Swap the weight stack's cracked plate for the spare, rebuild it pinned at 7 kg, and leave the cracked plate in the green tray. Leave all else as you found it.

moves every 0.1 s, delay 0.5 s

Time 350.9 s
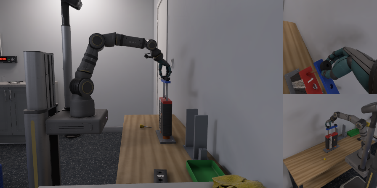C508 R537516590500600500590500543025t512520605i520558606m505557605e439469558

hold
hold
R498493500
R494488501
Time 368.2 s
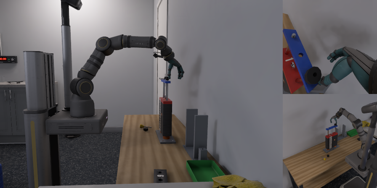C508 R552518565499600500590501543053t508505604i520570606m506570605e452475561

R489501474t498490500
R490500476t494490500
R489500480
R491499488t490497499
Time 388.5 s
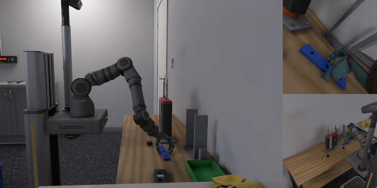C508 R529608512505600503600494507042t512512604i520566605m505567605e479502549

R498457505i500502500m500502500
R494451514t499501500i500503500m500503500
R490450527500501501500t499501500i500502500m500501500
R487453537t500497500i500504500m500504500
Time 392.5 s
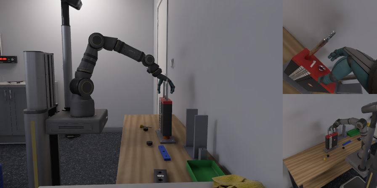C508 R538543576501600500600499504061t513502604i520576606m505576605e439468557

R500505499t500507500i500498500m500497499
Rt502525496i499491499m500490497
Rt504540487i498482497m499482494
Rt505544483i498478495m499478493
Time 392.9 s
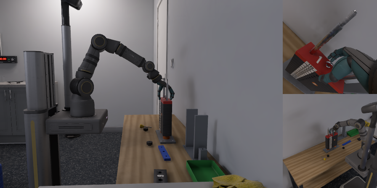C508 R537551576500600500600500504049t513509604i520570606m505570606e442470560

Rt505544483i498476495m499476493
R500502499
hold
Rt505544482
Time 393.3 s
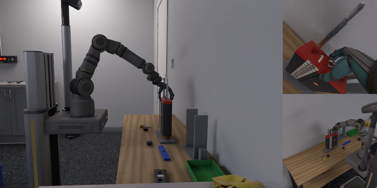C508 R537552576500600500600500504045t513512604i519570605m505570605e443470560

hold
hold
R500499499
R500495499
R500493499
R501491499
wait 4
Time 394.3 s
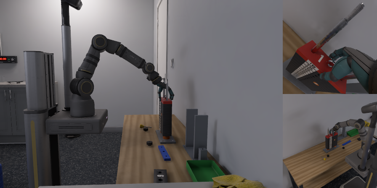C508 R537552576499600500600501504045t513512605i519570605m505570605e442470559

hold
R500493499
R500492499
hold
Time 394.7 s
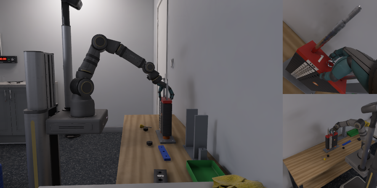C508 R537551576500600500600500504045t513511605i519569605m505569605e442470559

R500493499
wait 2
R500494499505500500500
R500494498508500500500
R499494498508500500500
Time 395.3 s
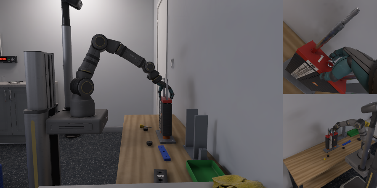C508 R537550576499600500600501504045t513511605i519569605m505569605e442470559

R499495498
hold
hold
hold
R500495499
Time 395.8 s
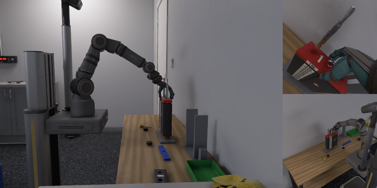C508 R538550576499600506600500505045t513511605i519569605m505569605e442469557

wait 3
R499494499498500500500
R499492500495500500500
R500489500494500500500
R500488500
R500488499
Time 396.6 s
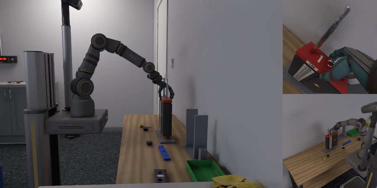C508 R538550576499600508600500505045t513511605i519569605m504569605e442469556

R499485499
R500485499
R500496499
hold
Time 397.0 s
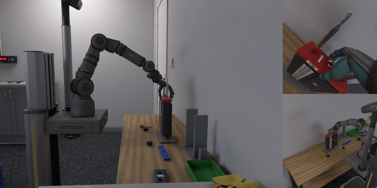C508 R538548576499600502600501505045t513511605i519569605m504569605e441469558

hold
hold
hold
hold
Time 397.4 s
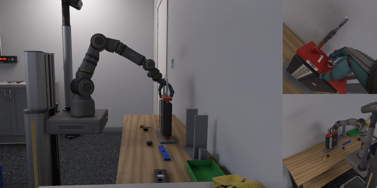C508 R538547576499600502600501505045t513511605i519569606m505569606e441469558

R499495499
R499493499500500499500
R499491499
R499489499
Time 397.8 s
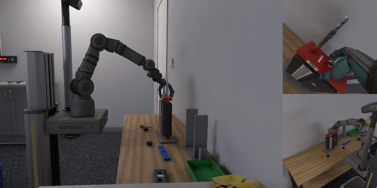C508 R537547576499600502600501505045t513511605i519569606m505569606e441469558

R500489499
R500488499
R500489499
R499488499
R499488499
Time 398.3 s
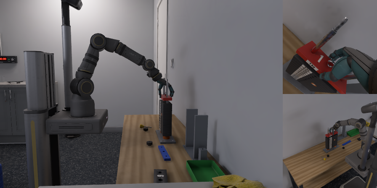C508 R537546576500600502600500505045t513511605i519569606m504569606e440469557

R500488499
R499495499
R499498499
hold
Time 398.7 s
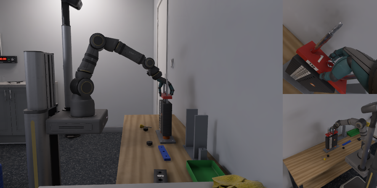C508 R537544576500600502600500505045t513511605i519569606m504569606e440468557

hold
hold
hold
hold
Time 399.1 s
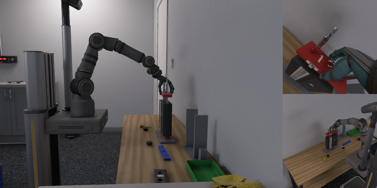C508 R537542576500600502600500505045t513511605i519569606m504569606e439468556

R500493499
R500491499
R500489499
R499488499
R499488499
R500488499
R500489499
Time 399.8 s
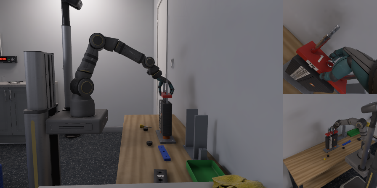C508 R537543576500600502600500505045t513511605i519569606m504569606e439468556

R500488499
R499488499
R500495499
R499497499
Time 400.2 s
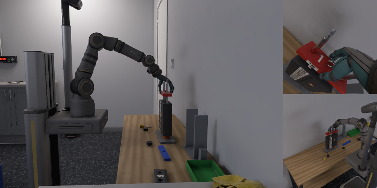C508 R537540576500600502600500505045t513511605i519569606m504569606e439468556

hold
hold
hold
hold
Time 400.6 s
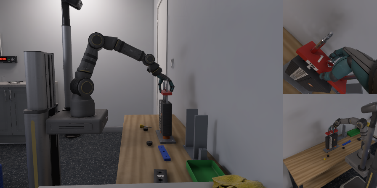C508 R538538576500600502600500505045t513511605i519569606m505569606e438468555

hold
R500493499500501500500
R500491499
R500489499
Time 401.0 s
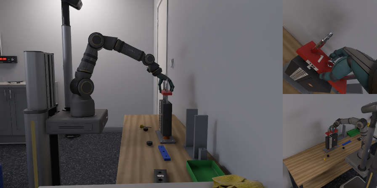C508 R537539576500600502600500505045t513511605i519569606m504569606e438468556

R500488498
R500488498
R500488498
R500488499
R500488499
R499489499
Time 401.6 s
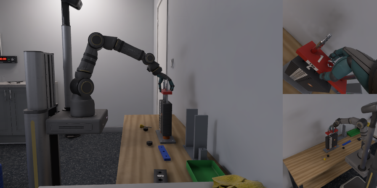C508 R537537576500600502600500504045t513511605i519569606m505569606e438468556

R499489499
R500489499
R500488499
R500488499
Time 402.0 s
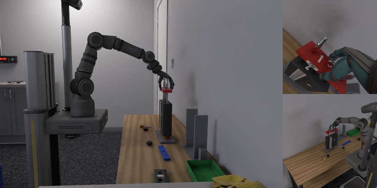C508 R537535576500600502600500504045t513511605i519569606m505569606e437467555

R500488499
R500489499
R499489499
R499489499
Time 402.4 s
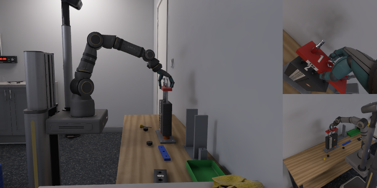C508 R537532576500600502600500504045t513511605i519569606m505569606e437467555

R500488499
R500488499
R500488499
R500488499
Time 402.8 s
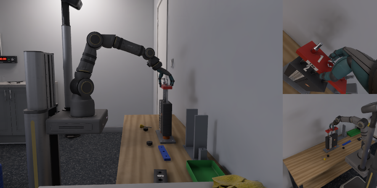C508 R537530576500600502600500504045t513511605i519569606m505569606e436467554

R499489499
R499489499
R500489499
R500488499
